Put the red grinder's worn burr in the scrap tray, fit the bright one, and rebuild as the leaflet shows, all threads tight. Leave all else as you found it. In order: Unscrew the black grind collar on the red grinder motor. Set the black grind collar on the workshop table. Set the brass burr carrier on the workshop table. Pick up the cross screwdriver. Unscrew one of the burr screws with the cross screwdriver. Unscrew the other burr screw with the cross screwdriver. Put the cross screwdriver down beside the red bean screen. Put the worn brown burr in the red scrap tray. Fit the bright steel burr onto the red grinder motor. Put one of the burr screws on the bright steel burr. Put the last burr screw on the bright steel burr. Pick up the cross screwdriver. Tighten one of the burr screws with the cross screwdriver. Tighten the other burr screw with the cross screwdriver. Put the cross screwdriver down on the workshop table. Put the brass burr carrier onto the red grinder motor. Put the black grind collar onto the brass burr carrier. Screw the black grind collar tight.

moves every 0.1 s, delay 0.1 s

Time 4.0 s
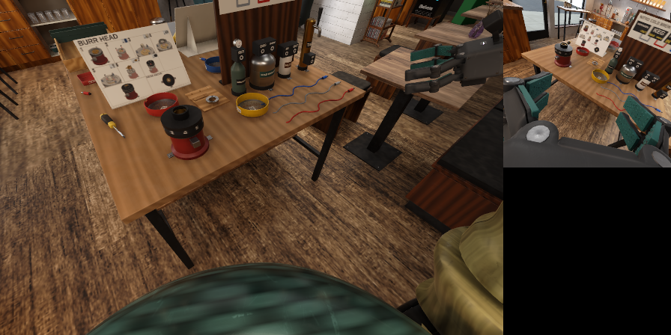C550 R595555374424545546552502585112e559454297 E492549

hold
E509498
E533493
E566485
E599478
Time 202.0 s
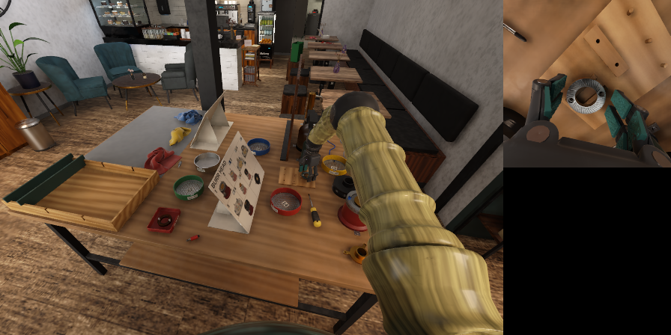C541 R580695468500600500465500594078e568559376 E484540

R500499500500500500460
R500499500500500500460
R499500500500500500460
R499500499500500500490
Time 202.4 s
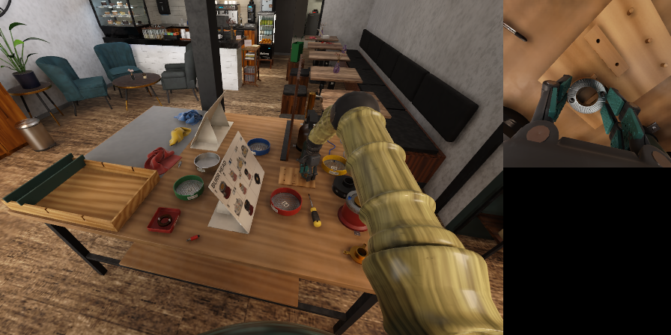C541 R580695469500600500465500594063e568559377 E484540

R499500499500500500490
R500500500500500500490
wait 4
R499492500
R500484499500501500500
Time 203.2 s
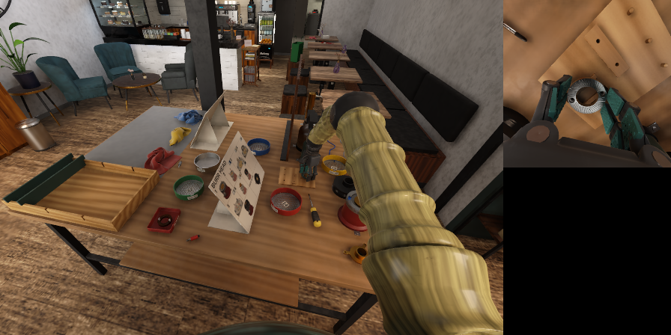C541 R580695469500600500465500594063e568559377 E484540

R503471495500504500500
R506462487500509500500
R512458478500513500500
R518460468499516500500
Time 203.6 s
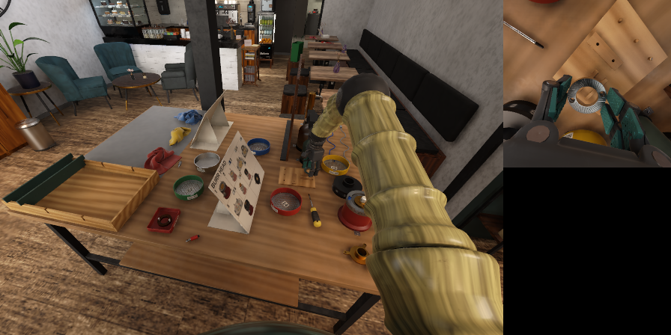C541 R582682465500600501474499597063e569548374 E484540

R522464463499517500500
R524467461499516500500
R525470459499516500500e510457480
R525472457498516500500e510460479
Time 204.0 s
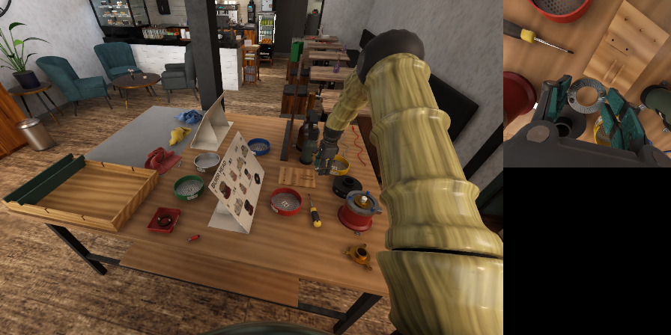C541 R592667449499600501498499600063e572526367 E484540

R526474456498517500500e509463479
R527476456499517499500e508465478
R527479455499517499500e508468478
R527482454499517500500e508471479
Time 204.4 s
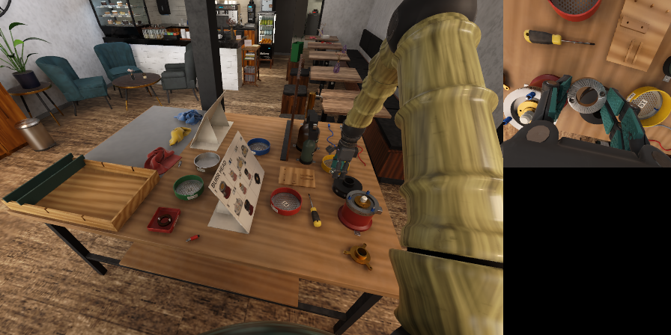C541 R603656431500600501523499597063e577508357 E484540

R528485453499518500500e509474480
R529490453499519500500
R528501454499520500500
R526512458499520500500
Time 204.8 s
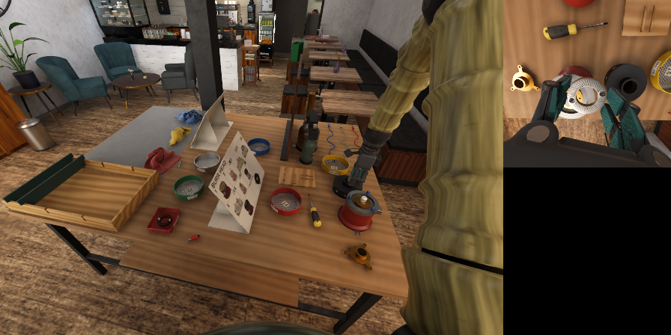C541 R616651411500600501549500587063e582497348 E484540

R518520471499516500500
R509522486499510499500
R502514496500505499500
R499504499
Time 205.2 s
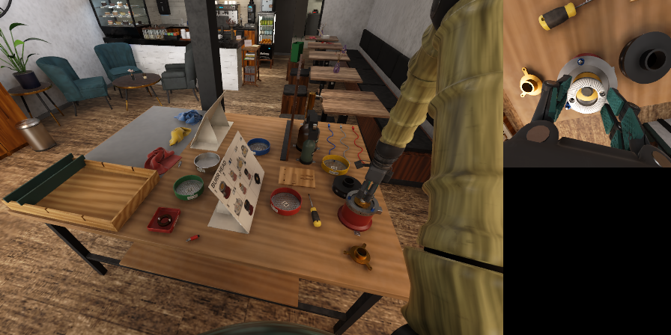C541 R622660400500600500566500575063e585499348 E484540

hold
R499498499500500500500
hold
R499500500
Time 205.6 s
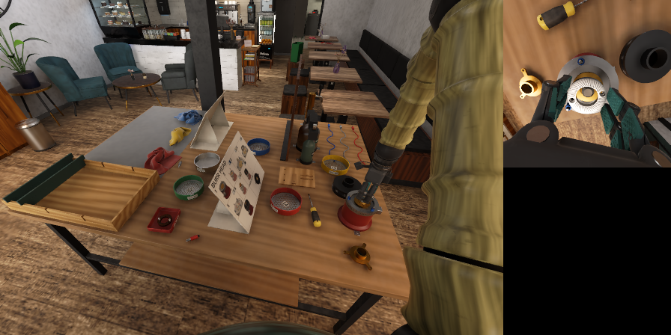C541 R622660401500600500567500575063e586499349 E484540

R500505500
R500511500
R499513500500501500500
R499513500
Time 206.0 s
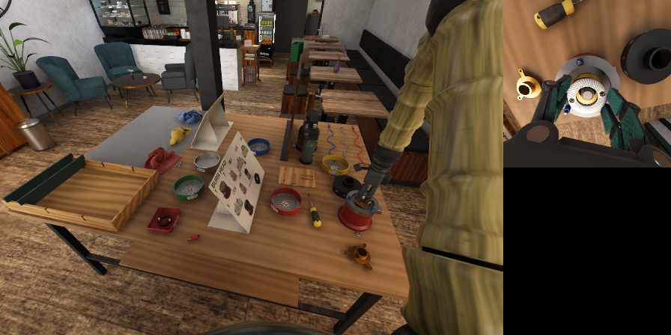C541 R623664401500600500567500575063e587501350 E484540

R499511500
R500508499
R500505499
R499504499
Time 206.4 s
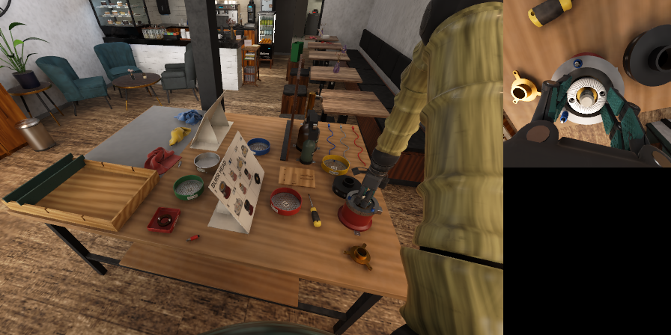C541 R622668401500600500567500574063e587505352 E484540

hold
hold
R499502500500500501514
R499502500500500501507
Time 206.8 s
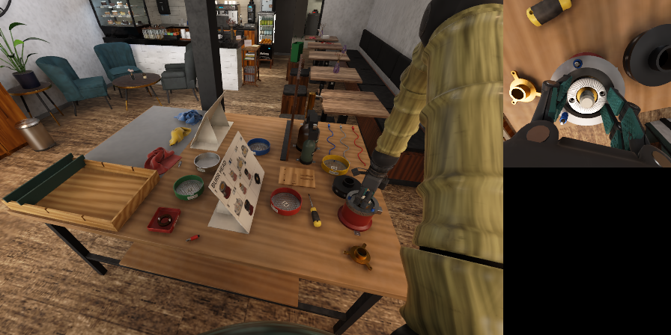C541 R623669401501600500567499574063e588506353 E484540

hold
hold
hold
hold
hold
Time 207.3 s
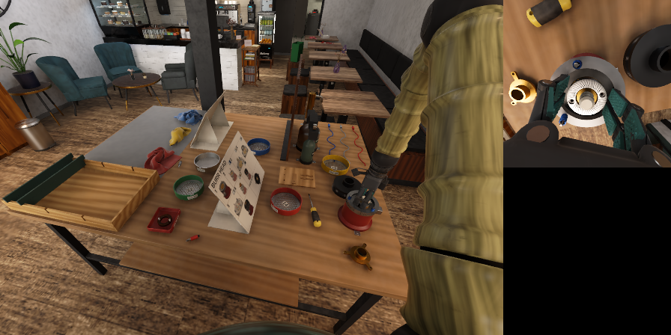C541 R622669401500600500567500574070e588506353 E484540

hold
hold
R500499499
hold
R500499499
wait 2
R499489499
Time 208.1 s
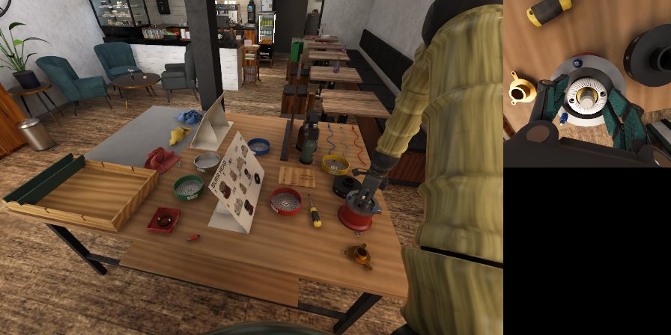C541 R623669401500600500567500574070e589506352 E484540

R498478499500497500500
R491463499500486500500
R482454499500475499500e493465475
R469453499500468499500e489463473
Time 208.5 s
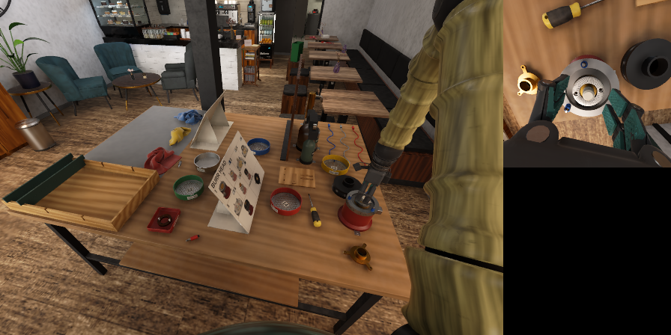C541 R621661400499600500560500580070e587499348 E484540

R459459498499465500500
R452465498499465500500
R449469498500466500500
R447472498500468500500
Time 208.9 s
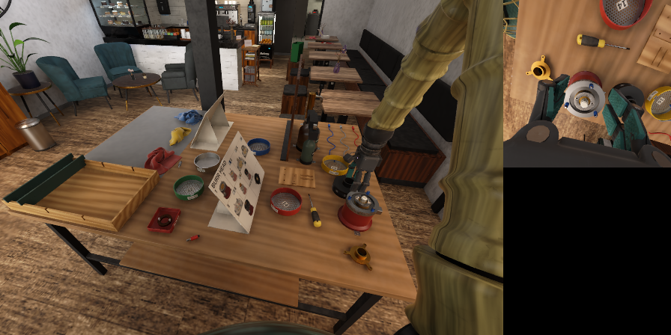C541 R605643400500600500514500599070e581484337 E484540

R445474497499468500500
R444476497499469500500e487483483
R444478498500469500500
R444480498500469501500
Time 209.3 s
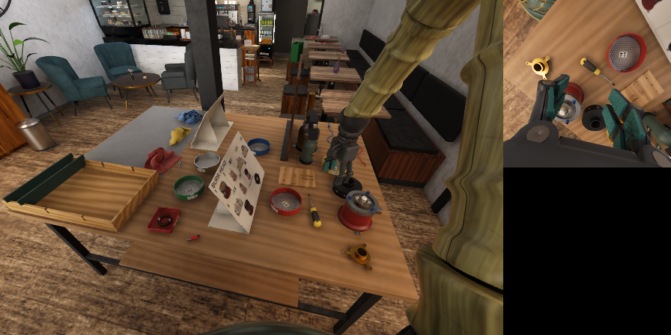C541 R579630398501600500461500592070e574475329 E484540

R444481498499470501500
R443482498499470500500
R442484498500470500500e492494493
R441485497500471501500
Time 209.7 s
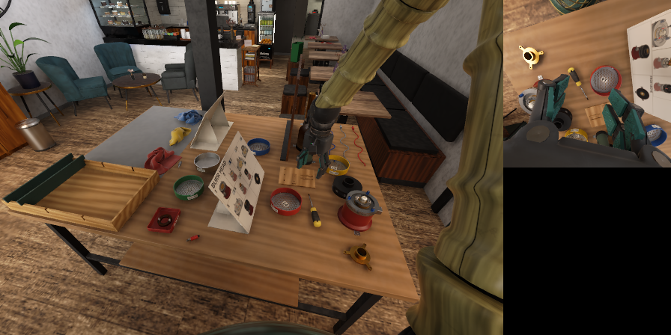C541 R554622397501600500424501565070e567470324 E484540

R442487497500471501500
R442489498499470501500
R441491498499470501500
R441492498500470501500e492505507
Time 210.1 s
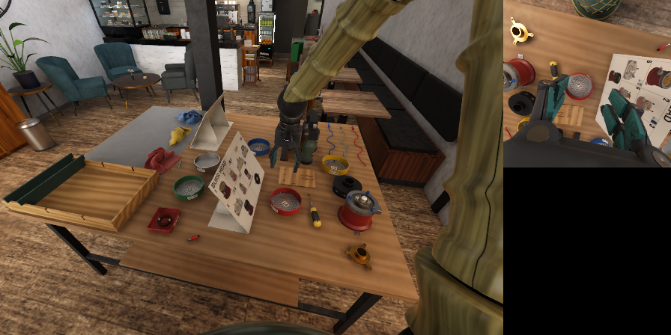C541 R529617396501600500403501525070e562469322 E484540

R441493498500471501500e492507509
R441494498500470501500e490509513
R440497498500470501500e487511515
R440499498500470501500e485513517
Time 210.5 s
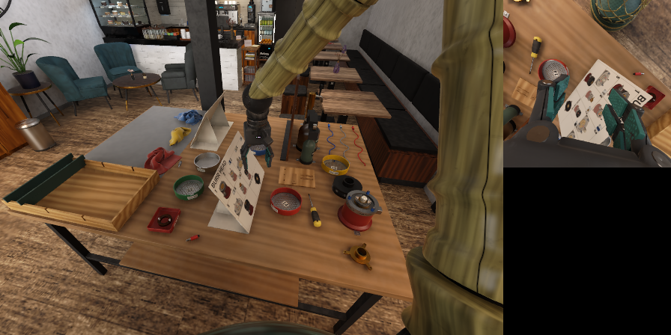C541 R503614395501600500402501480070e557472326 E484540

R440501497500470500500e483515518
R441503497500470501500e481517520
R441506497500469501500e479520521
R441508498500469501500
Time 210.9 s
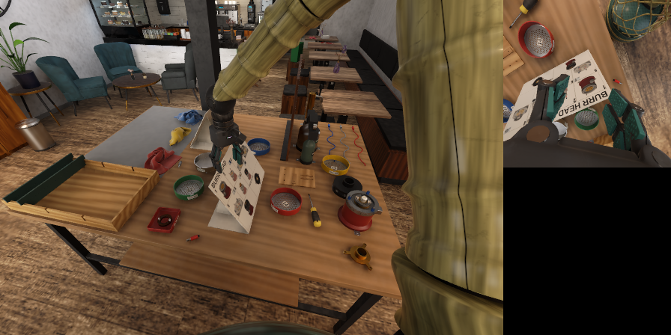C541 R478614394501600500421500438070e549478333 E484540

R442511498500470501500
R442515498500470501500
R443518497500470500500
R445522498500470500500e470534523
